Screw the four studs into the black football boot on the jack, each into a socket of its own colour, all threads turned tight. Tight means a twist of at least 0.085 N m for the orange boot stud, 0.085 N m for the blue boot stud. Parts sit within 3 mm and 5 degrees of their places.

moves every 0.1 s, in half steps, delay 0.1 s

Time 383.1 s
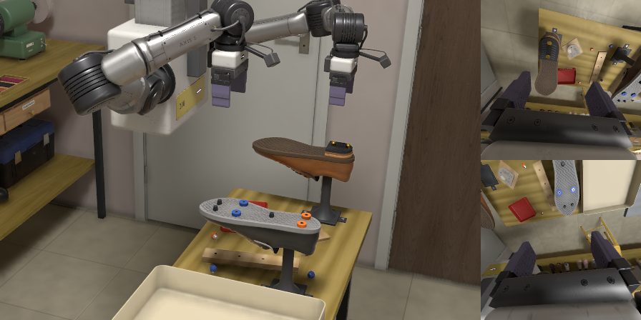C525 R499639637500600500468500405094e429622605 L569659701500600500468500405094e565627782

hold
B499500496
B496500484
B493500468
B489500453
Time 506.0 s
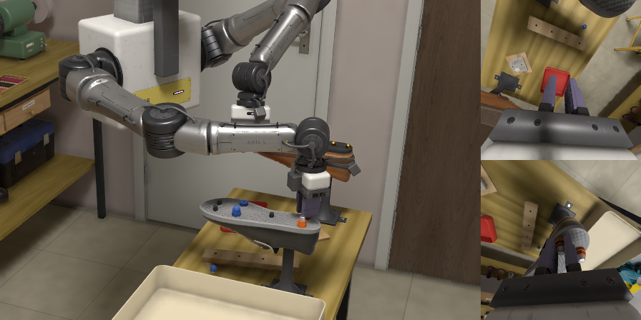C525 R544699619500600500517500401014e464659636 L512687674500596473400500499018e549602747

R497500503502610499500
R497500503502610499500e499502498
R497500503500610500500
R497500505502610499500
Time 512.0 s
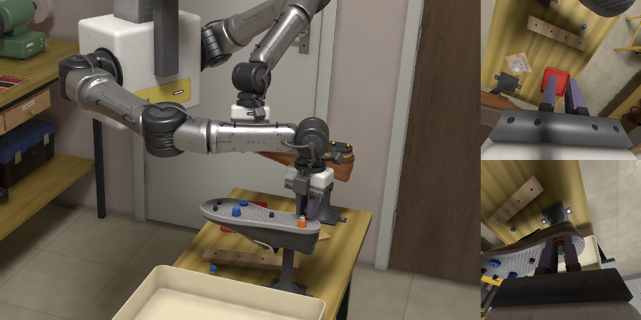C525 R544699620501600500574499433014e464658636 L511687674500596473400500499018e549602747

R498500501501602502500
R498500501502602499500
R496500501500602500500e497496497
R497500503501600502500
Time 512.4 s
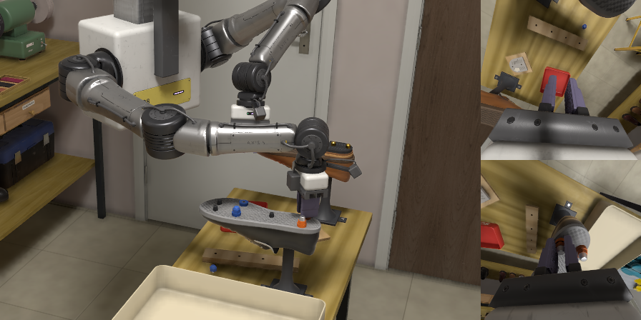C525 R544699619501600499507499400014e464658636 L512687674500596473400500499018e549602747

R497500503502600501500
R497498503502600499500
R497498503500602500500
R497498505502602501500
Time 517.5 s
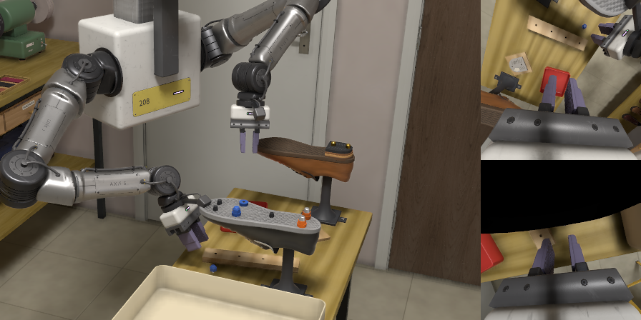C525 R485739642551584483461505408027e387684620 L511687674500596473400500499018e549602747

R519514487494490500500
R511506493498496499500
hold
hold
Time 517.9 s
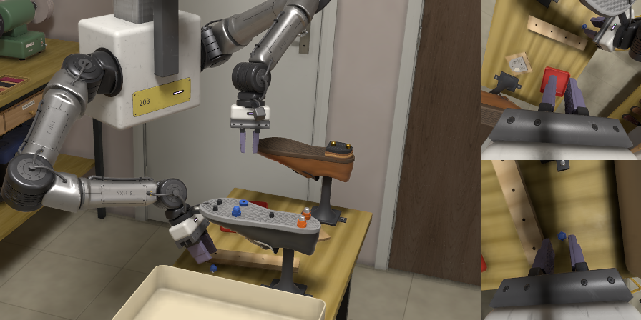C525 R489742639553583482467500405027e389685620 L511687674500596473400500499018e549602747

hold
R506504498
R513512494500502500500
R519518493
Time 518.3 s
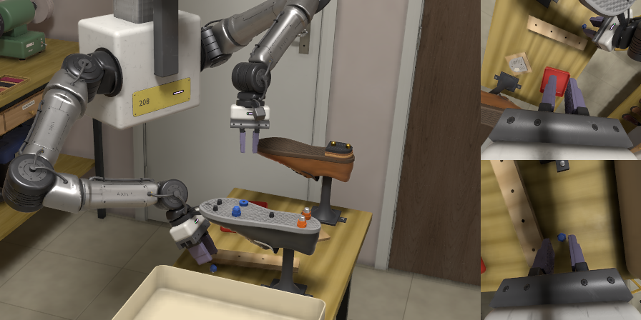C525 R490744638553583482467500406027e391686620 L511687674500596473400500499018e549602747

R523520494
R521520492
R517516493
R507510496
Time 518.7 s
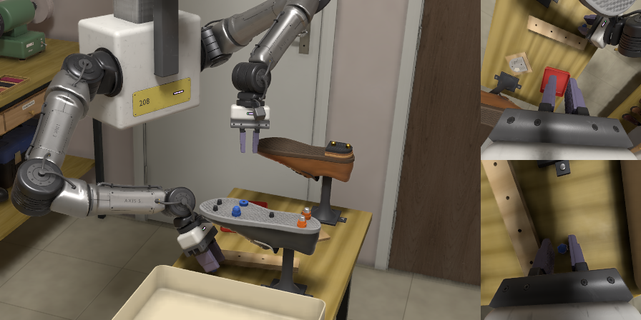C525 R494748637553583481466500406027e395689620 L511687674500596473400500499018e549602747

hold
hold
R501498502500500500473
hold
R502500499
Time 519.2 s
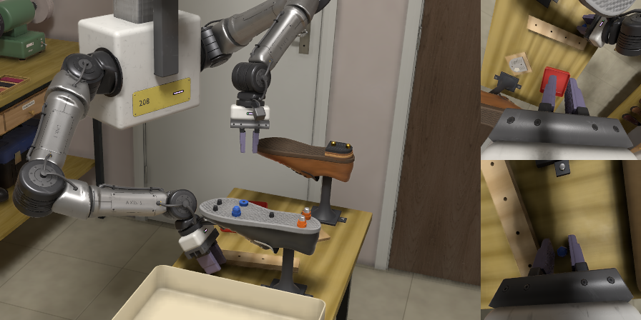C525 R494748637553583481466500406027e395689620 L511687674500596473400500499018e549602747

Re503494497
hold
hold
hold
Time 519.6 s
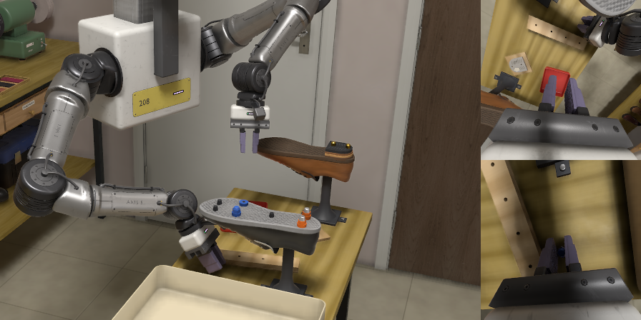C525 R495748637553583481466500406014e395688620 L511687674500596473400500499018e549602747

hold
R491492505
R478480510
R459466526501498502500
R449452543499492502500
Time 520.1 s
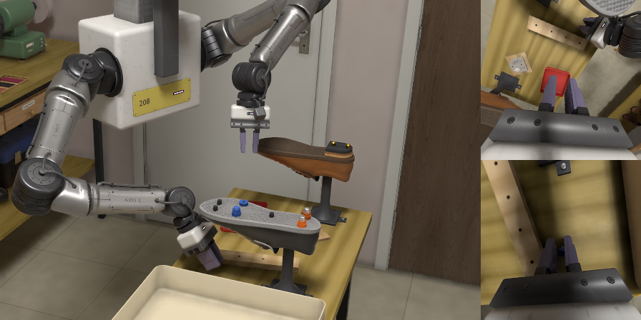C525 R492746638553583482466500406014e393687620 L511687674500596473400500499018e549602747

R460440558500474506500
R479430568499456513500
R502420562499448513500e526442481
R520414553501446512500e540440479
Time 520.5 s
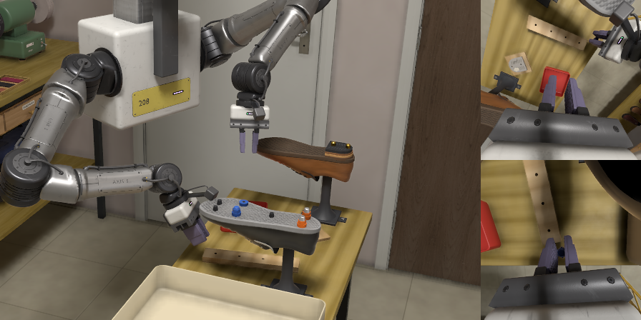C525 R484731651551586493489498401014e390677617 L511687674500596473400500499018e549602747

R535410538503446510500e549442483
R544410523503446505500
R551410505503446503500
R553414488502448501500
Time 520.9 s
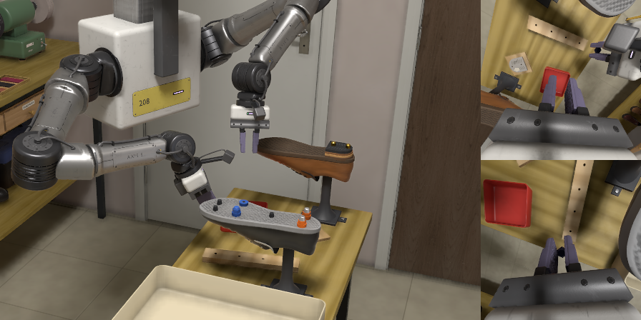C525 R492712658544589513529500404014e400665614 L511687674500596473400500499018e549602747

R554420471504448499500
R553428457505446497500
R548438441507446494500
R542452433508450492500
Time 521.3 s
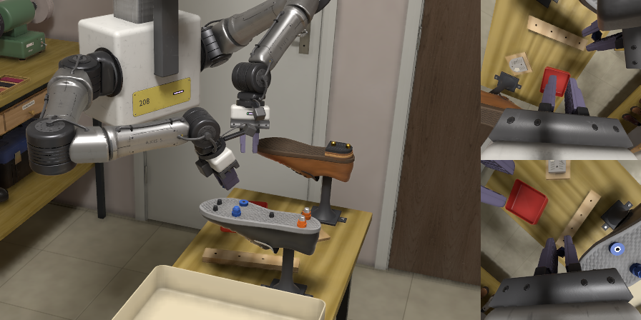C525 R503695651536587532564502423014e409659614 L511687674500596473400500499018e549602747

R532472433508456492500
R524492442506464492500
R514506461502474493500
R505514480501484496500
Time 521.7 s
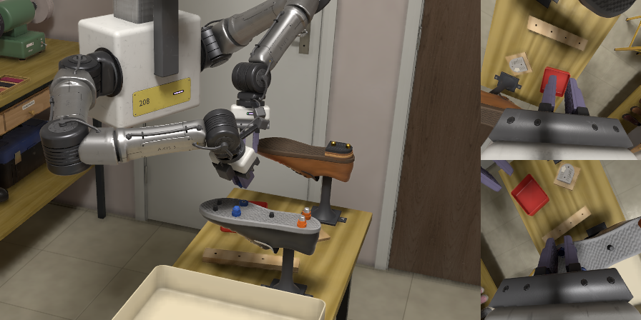C525 R510690637529583547584502446014e416661614 L511687674500596473400500499018e549602747

R500510492
R499504498
hold
hold
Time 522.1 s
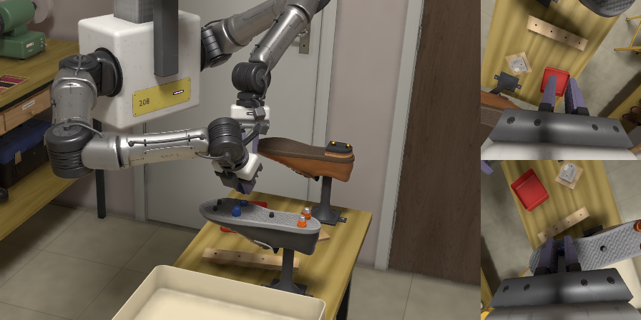C525 R510692635527583549587501450014e416662615 L511687674500596473400500499018e549602747

R500502500
R500506500
R499510498499500498500
R499510498
R499508498
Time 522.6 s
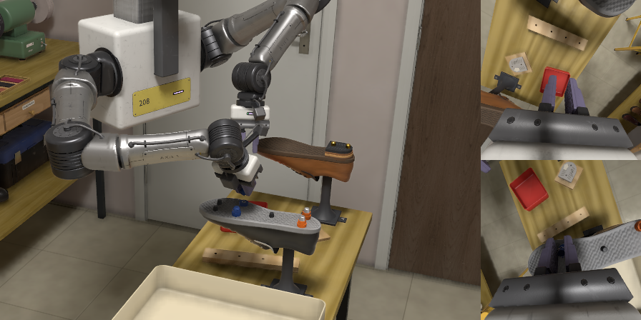C525 R510693635528583549587500450014e416663615 L511687674500596473400500499018e549602747

R499508498
R499510498
R500510500e500500500
R500510500e502496499
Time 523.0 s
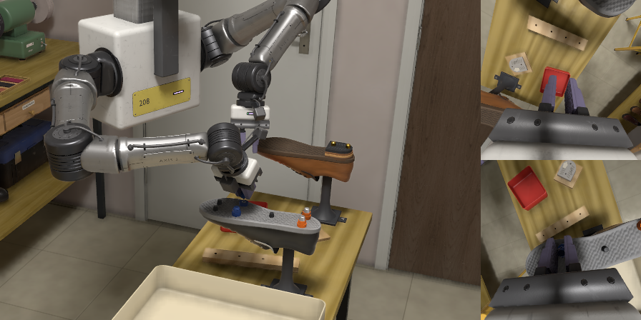C525 R510695635528583548587500450014e415664615 L511687674500596473400500499018e549602747

R501508502
R501508502
R502510501
R502510501
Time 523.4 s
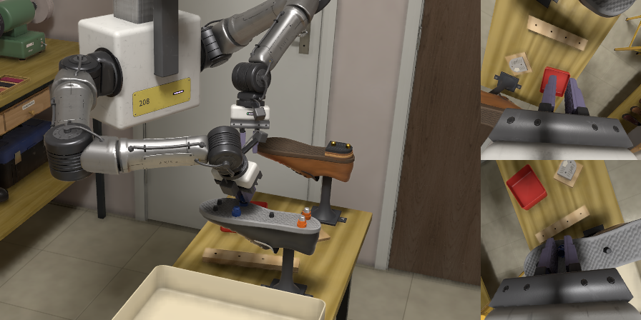C525 R510697635528583548587500450015e416664615 L511687674500596473400500499018e549602747

R501512502
R501514502
R501500502
hold
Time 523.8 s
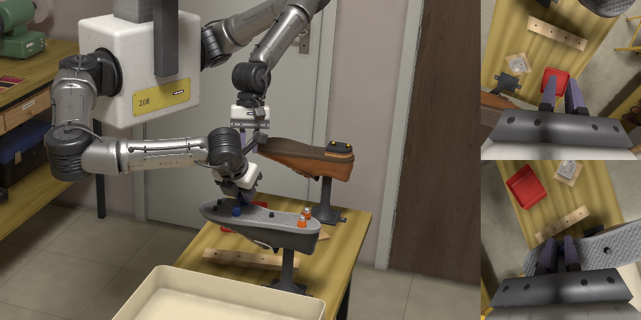C525 R510697635528583549587500450014e416664615 L511687674500596473400500499018e549602747

hold
hold
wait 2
R501500502500500500510
R501500502500500500509
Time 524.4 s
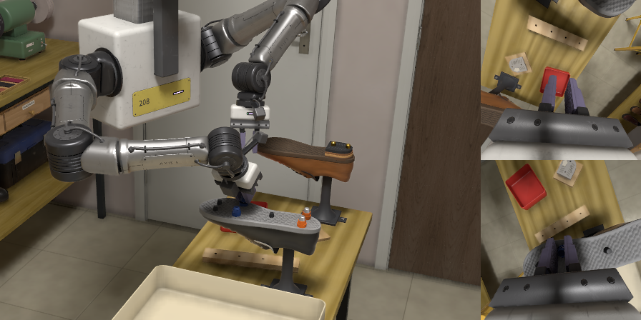C525 R510697635528583548587500450014e416664615 L511687674500596473400500499018e549602747

hold
hold
R500500500497500503500
R500502500486500508500
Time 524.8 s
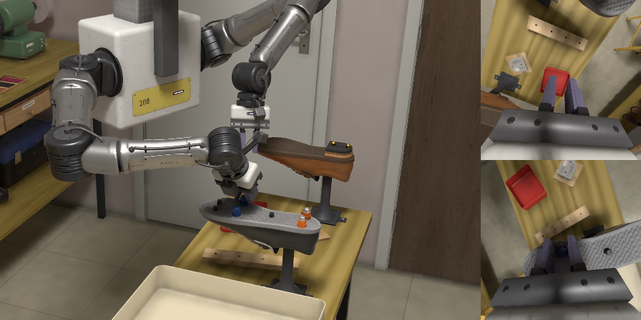C525 R510697635527584548587500450023e416664615 L511687674500596473400500499018e549602747

R500504500476500513500
R499504498473500516500
R499504496473500516500
R498502494473500516500
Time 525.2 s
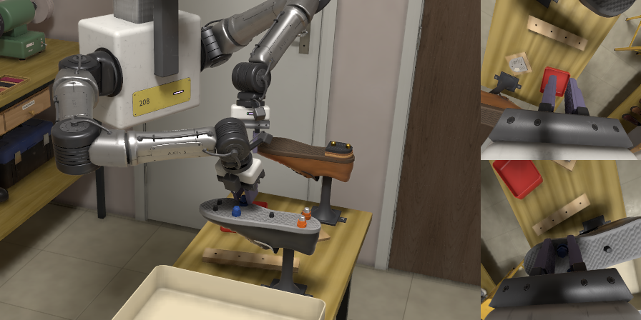C525 R510698635518593531587500450023e420659615 L511687674500596473400500499018e549602747

R497502495473500516500
R497504495473500516500
R497504495473500516500e527472507
R496504493474500517500
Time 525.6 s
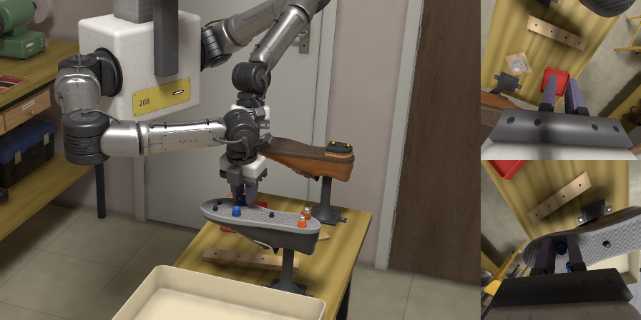C525 R509699634507599511587500450023e425653616 L511687674500596473400500499018e549602747

R496504493476486513500
R499502496487450506500
R500502500496422501500
R500500500500410500500e500498500
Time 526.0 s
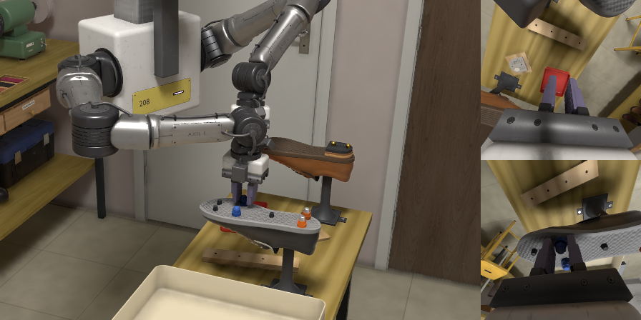C525 R509699633500600501598500481023e429652617 L511687674500596473400500499018e549602747

R500500500500408500500
R500500500500408500500
R500502500500424500476
R500500500500456500500
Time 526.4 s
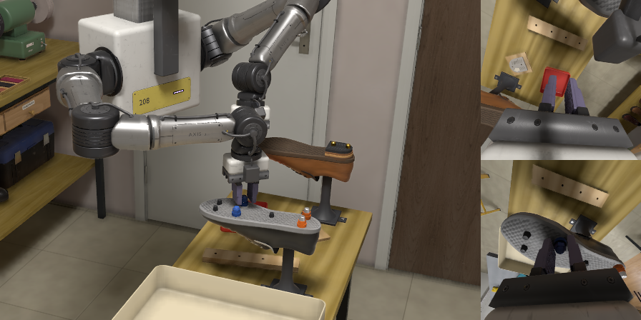C525 R509699633500600500590500544023e429652617 L511687674500596473400500499018e549601747

R500498500500484500500
hold
hold
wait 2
R502498501499546498500e500494500
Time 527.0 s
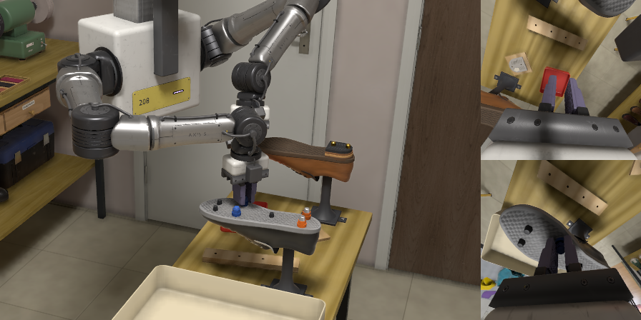C525 R509699633499600500586501550014e429652617 L511687674500596473400500499018e549601747

R502498501499590498500
R502498501500606500500e500494500 Le498500501
R502498501500608500500
R502498501500608500500
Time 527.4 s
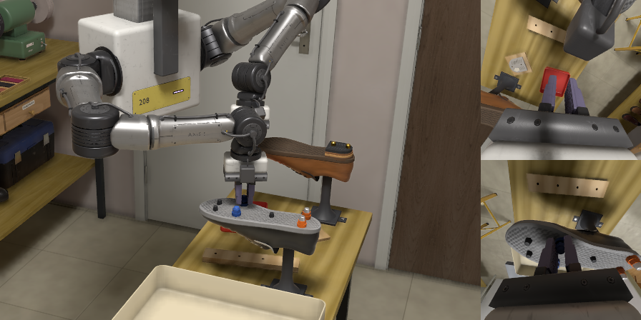C525 R509699633499600500599501490014e429651617 L511687674500596474400500499018e548601747

R501498502500608500500e500496500
R501498502500608500500
R501498502500606500500
R501498502500608500500e500496500
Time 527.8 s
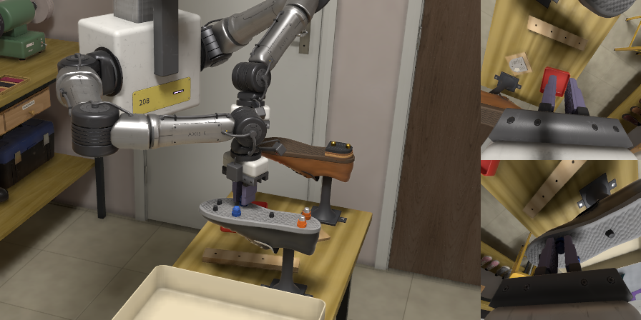C525 R509699633500600500561500421014e429651617 L511687674500596473400500499018e548601747

R501498502500608500500
R501498502500606500500e498490501
R501498502500606500500
R501498502500608500500
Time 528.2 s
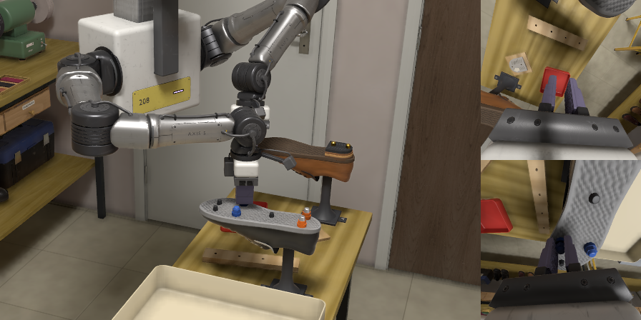C525 R509699633500600500485500401014e428650617 L511687674500596473400500499018e548602747

R501498502500608500500
R501498502500606500500e500494500
R501498504502606499500
R501498504502608499500
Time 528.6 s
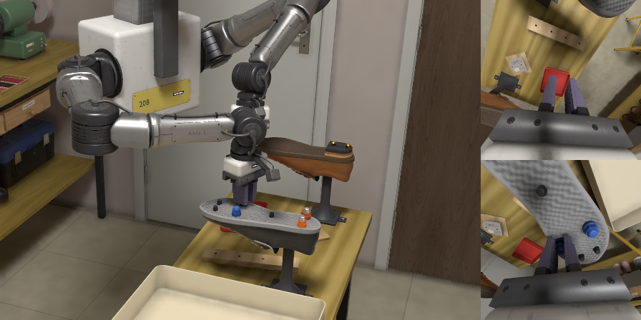C525 R509699633500600499418500442014e429650617 L511687674500596473400500499018e548601747

R501498504500608500500e500498500
R501498504500608500500
R501498504502608499500e498490501
R501498504500606500500
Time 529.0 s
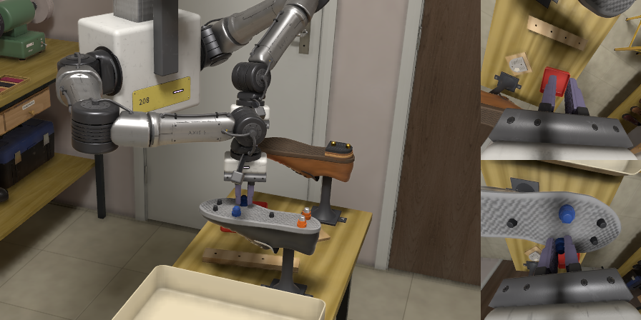C525 R509699633500600499402500520014e429649617 L511687674500596473400500499018e548601747

R501498504500602500500
R503498503499586498500
R503498503499564498510
R503498503502534499509
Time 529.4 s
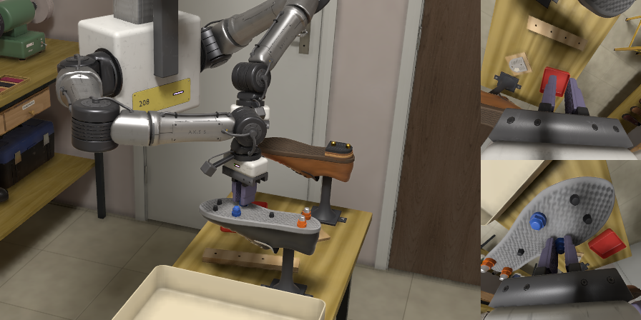C525 R508700633499600499437500578014e429649617 L511687674500596473400500499018e548602747

hold
hold
hold
hold
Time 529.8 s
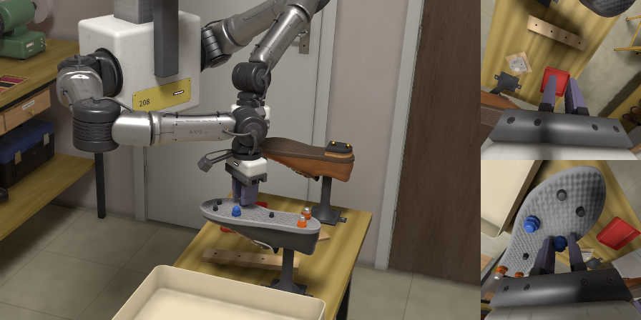C525 R509699633500600500445500584023e429649617 L511687674500596473400500499018e548602747

R498500499500492500500
R500500500500454500500
R500500500500412500500e500498500
R500500500499394498500
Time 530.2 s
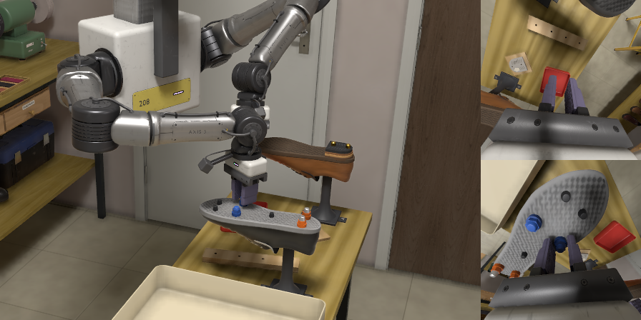C525 R509699633500600500427500568023e429649617 L511687674500596473400500499018e548602747

R500500500499390498500
R500502500500390500500e500502500
R500500500500390500500
R500498500500388500500
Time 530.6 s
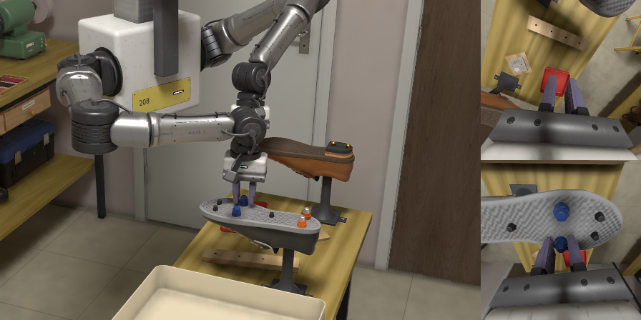C525 R509699633500600500400500493023e429649617 L511687674500596473400500499018e548601747

R500500500500388500500e500502500
R500500500500390500500
R500500500498390501500
R500500500498390501500e500502500
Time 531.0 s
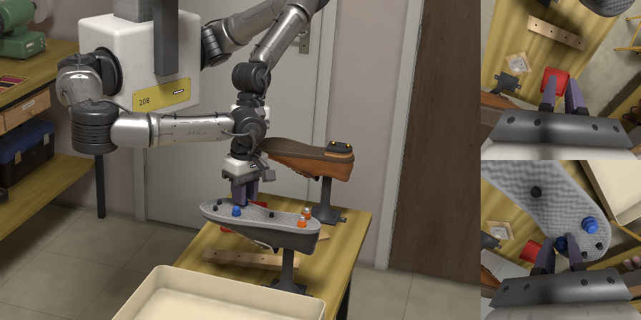C525 R509699633500600500439500421023e428650617 L511687674500596473400500499018e548601747

R500500500500388500500
R500500500500388500500e500500500
R500500500500390500500
R500500500500390500500
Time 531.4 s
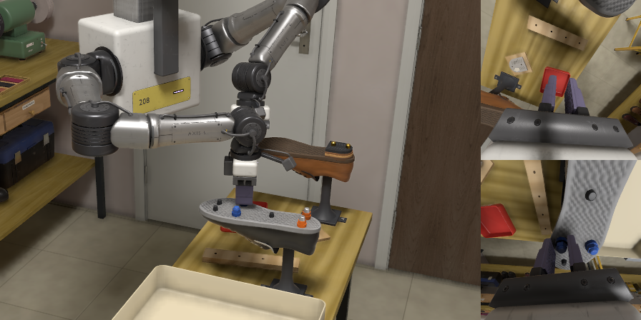C525 R509699633500600500518500402023e428651617 L511687674500596473400500499018e548601747

R500500500500390500500e500502500
R500500500500390500500
R500500500500390500500
R500502500500388500500e502498501 Le498500501
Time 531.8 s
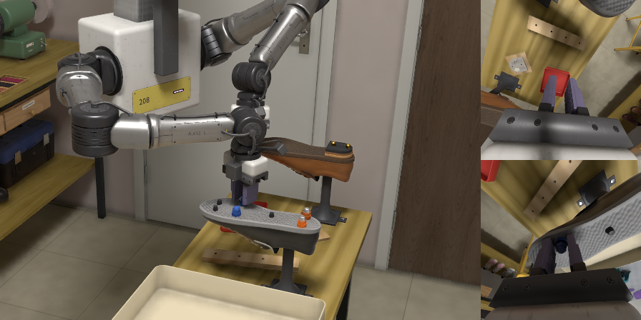C525 R509699633500600500578500438023e428651617 L511687674500596473400500499018e548601747

R500500500500388500500 Le501506504
R500498500500390500500
R500500500500390500500
R500500500500390500500e500500500
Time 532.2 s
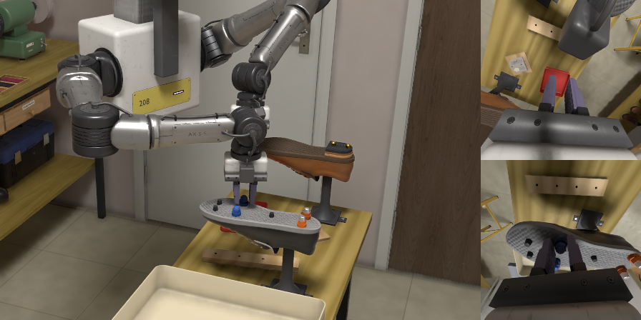C525 R509699633500600500596500527023e429652617 L511687674500596473400500499018e548602747

R500500500500392500500
R500498500500412500500
R500500500500436500476e500500500
R500500500500464500500
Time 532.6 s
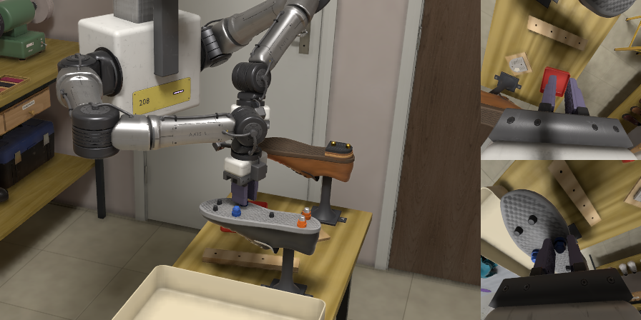C525 R509699633499600500555500584023e429652617 L511687674500596473400500499018e548601747

R500500500500486500500
R500500500500496500500
hold
hold
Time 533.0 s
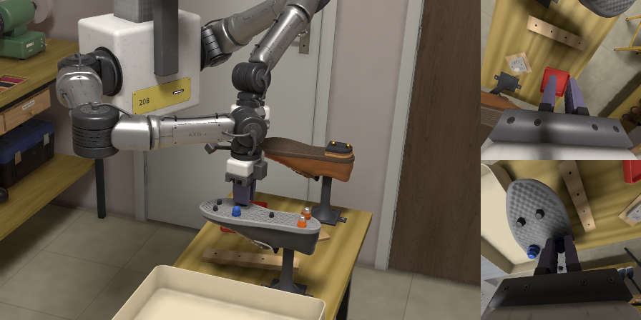C525 R509699633499600500545500589015e429652617 L511687674500596473400500499018e548601747

hold
hold
R501500502499546498500
R501500502499594498500e500496500
R501500502500610500500
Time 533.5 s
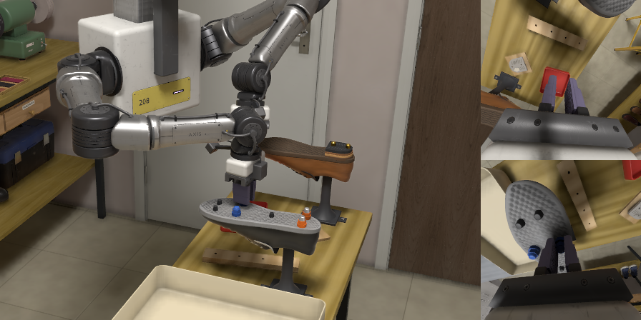C525 R509699633500600500564500577014e429652617 L511687674500596473400500499018e548601747

R502500501500610500500
R502500501500612500500e500498500
R501500502500612500500
R501500502500610500500e498492501
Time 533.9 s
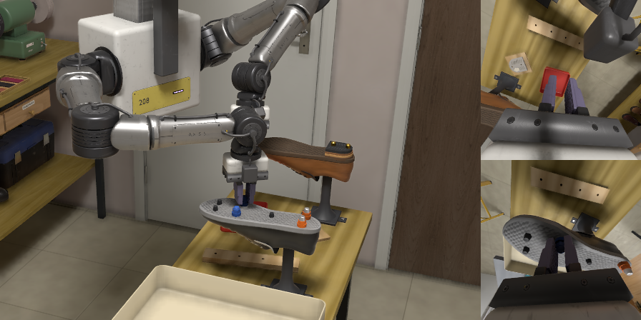C525 R509699633500600500599500514014e429652617 L511687674500596473400500499018e548601747

R501500502500610500500
R501500502500610500500
R501500502500612500500
R501500502500612500500e500492500
